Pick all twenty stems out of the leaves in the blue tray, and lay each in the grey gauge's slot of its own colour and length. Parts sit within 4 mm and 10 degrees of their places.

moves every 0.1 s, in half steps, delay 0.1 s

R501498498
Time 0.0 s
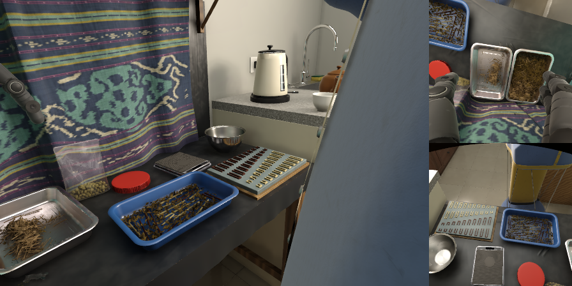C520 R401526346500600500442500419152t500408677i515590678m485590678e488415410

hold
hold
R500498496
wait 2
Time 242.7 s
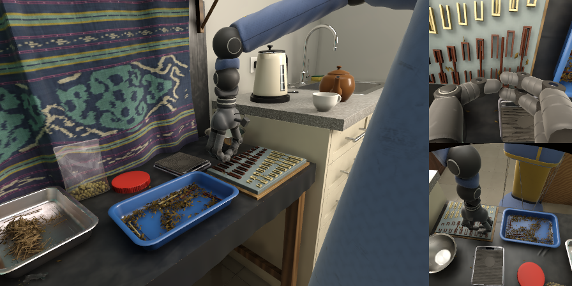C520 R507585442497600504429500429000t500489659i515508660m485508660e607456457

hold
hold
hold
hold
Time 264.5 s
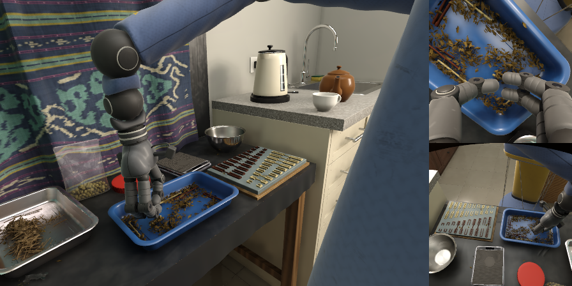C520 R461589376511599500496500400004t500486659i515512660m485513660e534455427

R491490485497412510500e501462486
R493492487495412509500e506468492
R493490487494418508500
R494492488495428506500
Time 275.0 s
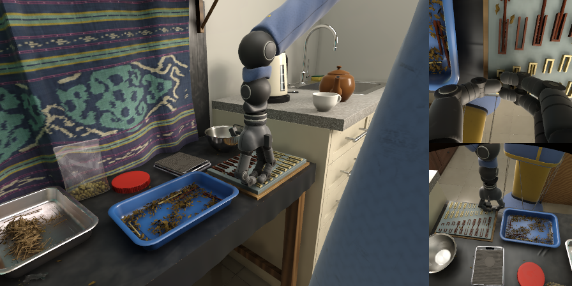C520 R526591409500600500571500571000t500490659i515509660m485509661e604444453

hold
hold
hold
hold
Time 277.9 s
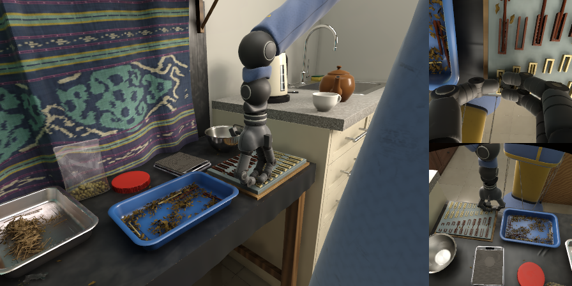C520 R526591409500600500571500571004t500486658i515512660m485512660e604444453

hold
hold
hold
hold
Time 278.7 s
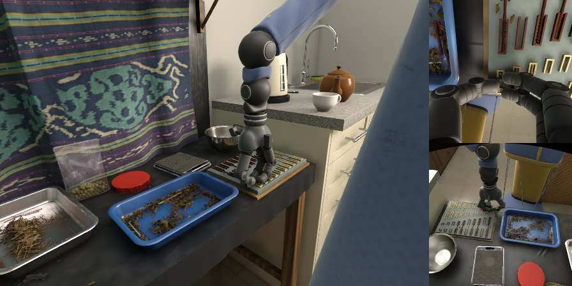C520 R526591409500600500571500571004t500486658i515512660m485512660e604444453

hold
hold
hold
hold
hold
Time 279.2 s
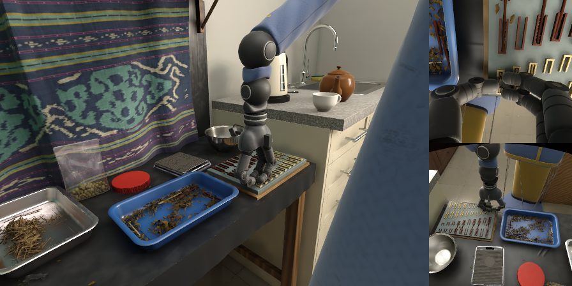C520 R526591409500600500571500571004t500486658i515512660m485512660e604444453

hold
hold
hold
hold
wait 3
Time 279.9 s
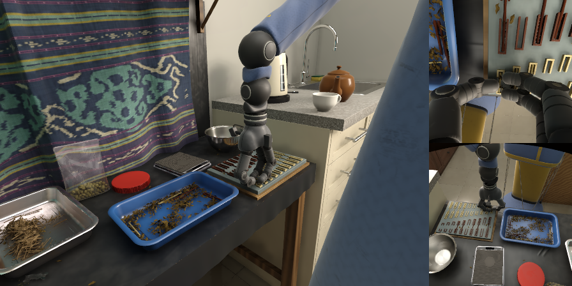C520 R526591409500600500571500571004t500486658i515512660m485512660e604444453

hold
hold
hold
hold
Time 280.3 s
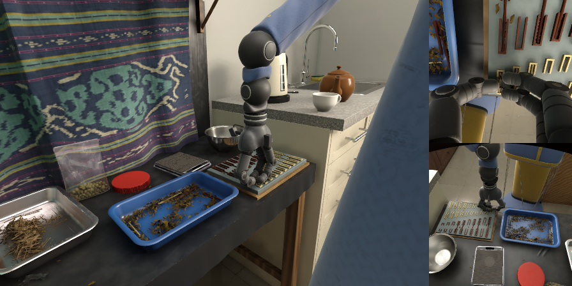C520 R526591409500600500571500571004t500486658i515512660m485512660e604444453

hold
hold
hold
hold
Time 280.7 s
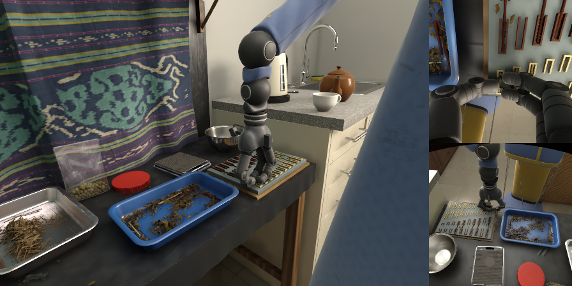C520 R526591409500600500571500571004t500486658i515512660m485512660e604444453

hold
hold
hold
hold
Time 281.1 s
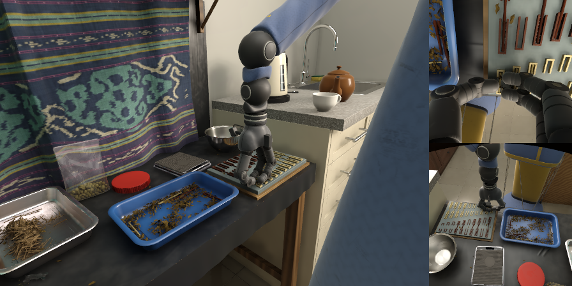C520 R526591409500600500571500571004t500486658i515512660m485512660e604444453

hold
hold
hold
hold
hold
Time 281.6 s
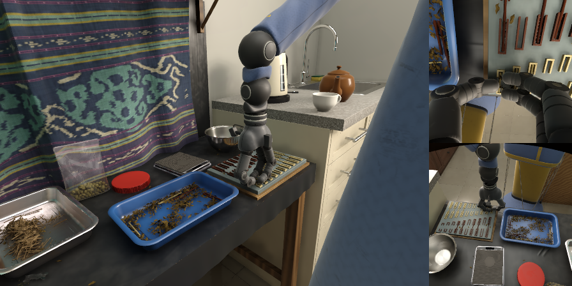C520 R526591409500600500571500571004t500486658i515512660m485512660e604444453

hold
hold
hold
hold
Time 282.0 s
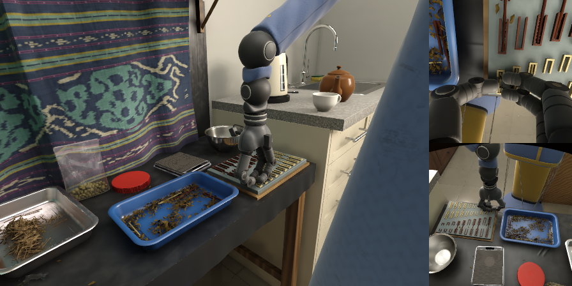C520 R526591409500600500571500571004t500486658i515512660m485512660e604444453

hold
hold
hold
hold
hold
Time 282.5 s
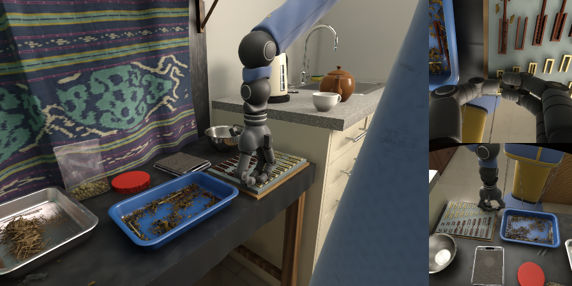C520 R526591409500600500571500571004t500486658i515512660m485512660e604444453

hold
hold
hold
hold
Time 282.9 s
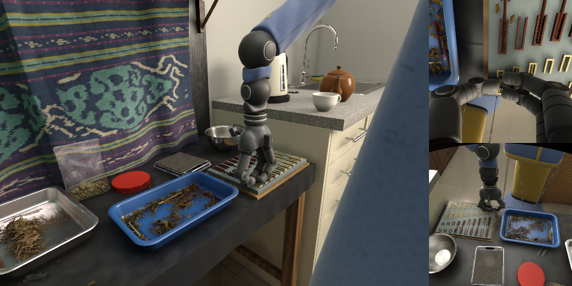C520 R526591409500600500571500571004t500486658i515512660m485512660e604444453

hold
hold
hold
hold
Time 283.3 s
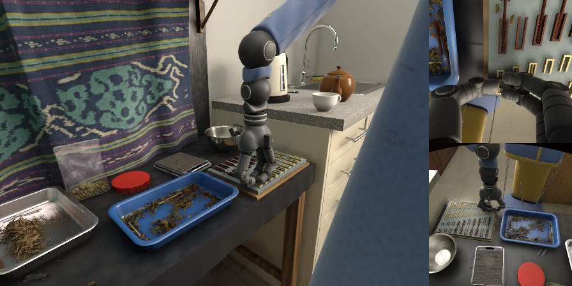C520 R526591409500600500571500571004t500486658i515512660m485512660e604444453

hold
hold
hold
hold
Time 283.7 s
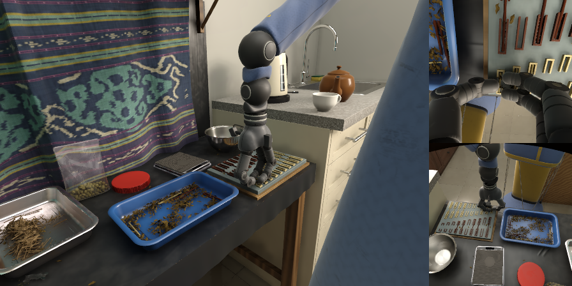C520 R526591409500600500571500571004t500486658i515512660m485512660e604444453

hold
hold
hold
hold
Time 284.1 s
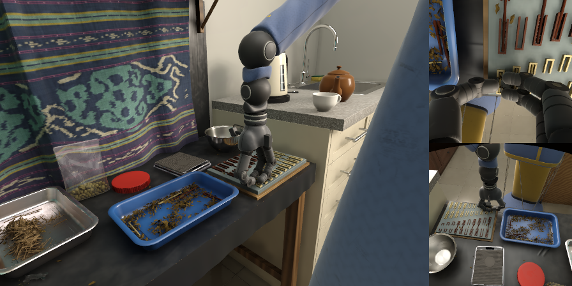C520 R526591409500600500571500571004t500486658i515512660m485512660e604444453

hold
hold
hold
hold
hold
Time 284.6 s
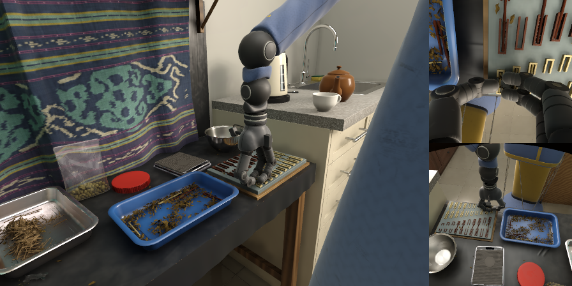C520 R526591409500600500571500571004t500486658i515512660m485512660e604444453

hold
hold
hold
hold
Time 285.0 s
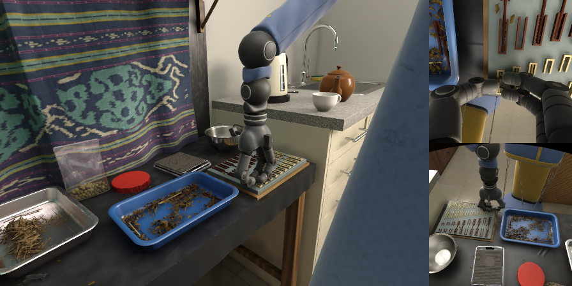C520 R526591409500600500571500571004t500486658i515512660m485512660e604444453

hold
hold
hold
hold
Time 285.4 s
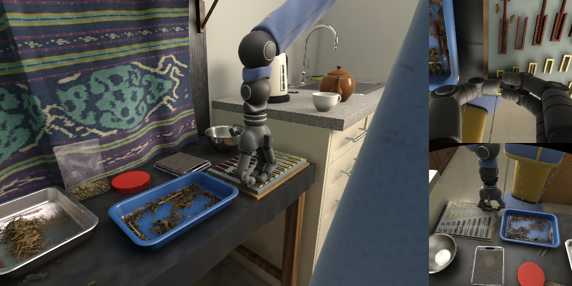C520 R526591409500600500571500571004t500486658i515512660m485512660e604444453

hold
hold
hold
hold
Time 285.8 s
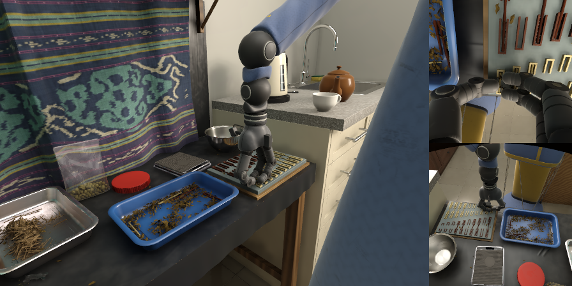C520 R526591409500600500571500571004t500486658i515512660m485512660e604444453

hold
hold
hold
hold
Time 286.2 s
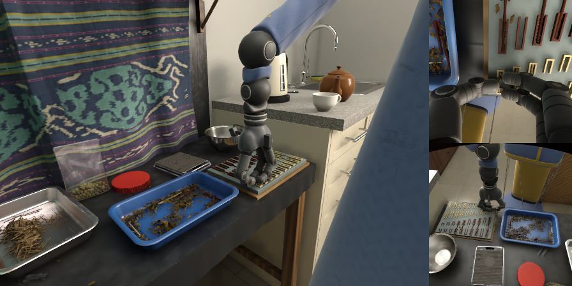C520 R526591409500600500571500571004t500486658i515512660m485512660e604444453

hold
hold
hold
hold
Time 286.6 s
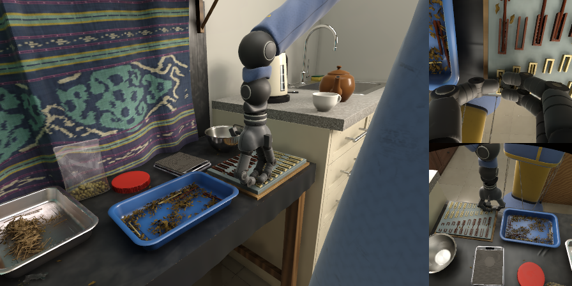C520 R526591409500600500571500571004t500486658i515512660m485512660e604444453

hold
hold
hold
hold
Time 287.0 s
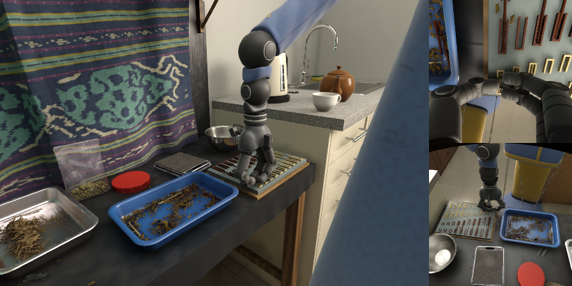C520 R526591409500600500571500571004t500486658i515512660m485512660e604444453

hold
hold
hold
hold
